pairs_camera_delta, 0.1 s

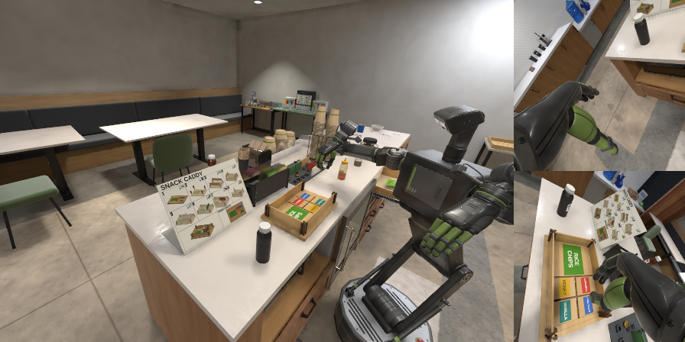R 346 -20 1092, -4 90 43, -96 8 -26, 21, tips 15 29 124, 24 65 125, 7 65 125, -10 41 66, -21 40 59. L 500 191 575, -3 91 42, 96 -8 25, 96, tips 15 12 123, 21 -106 124, 4 -106 125, -13 -107 122, -28 -104 102. Base. Camera 888, 4 -90 -43

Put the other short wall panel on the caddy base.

R: position x=+1 y=-1 z=+2 rotation rx=-0.1 ry=+0.0 rz=+0.1 grip=+1 thumb thumb_x=+0 thumb_y=+0 thumb_z=+0 index index_x=+0 index_y=+0 index_z=+0 ring ring_x=+0 ring_y=+0 ring_z=+0 little little_x=+0 little_y=+0 little_z=+0 | L: position x=+1 y=-2 z=+2 rotation rx=-0.1 ry=+0.0 rz=+0.0 thumb thumb_x=+0 thumb_y=+0 thumb_z=+0 | base forward=-9 left=-5 turn_left=-4.0
